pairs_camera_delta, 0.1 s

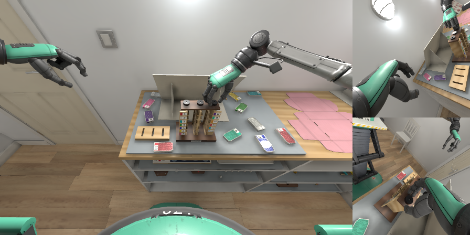R 159 -68 481, -2 67 74, -97 18 -18, 33, tips 15 23 125, 24 71 125, 6 70 125, -10 40 66, -21 39 59. L -341 -134 396, 22 44 87, -61 76 -23, 42, tips 15 -18 125, 24 -76 126, 6 -76 125, -10 -40 66, -21 -39 60. Base. Head 0 45. Camera 538, 0 -67 -74

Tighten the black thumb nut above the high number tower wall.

R: position x=+1 y=+1 z=+0 rotation rx=+0.0 ry=+0.1 rz=+0.0 grip=-11 thumb thumb_x=+0 thumb_y=+7 thumb_z=+0 index index_x=+0 index_y=-5 index_z=+0 middle middle_x=+0 middle_y=-5 middle_z=+0 ring ring_x=+0 ring_y=+0 ring_z=+0 little little_x=+0 little_y=+0 little_z=+0 | L: position x=+0 y=+0 z=+0 grip=+1 thumb thumb_x=+0 thumb_y=+1 thumb_z=+0 middle middle_x=+0 middle_y=+1 middle_z=+0 ring ring_x=+0 ring_y=+0 ring_z=+0 little little_x=+0 little_y=+0 little_z=+0 | base forward=+0 left=+0 turn_left=+0.0
